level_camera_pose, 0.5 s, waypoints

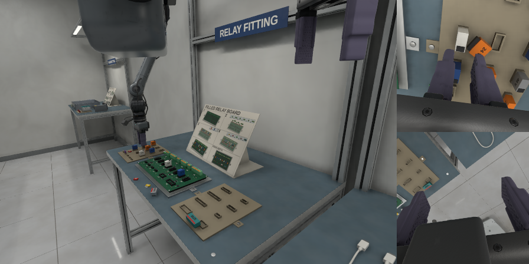R 194 -19 339, 0 100 0, 13 0 -99, 94. L -328 366 1107, 0 100 0, -58 0 82, 24. Base. Camera 443, -1 28 96, 100 4 0
R548495335500600500513500401094 L418592527500600500442500582024 B500500500

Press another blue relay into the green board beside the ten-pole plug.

L399597549500600500442500582024
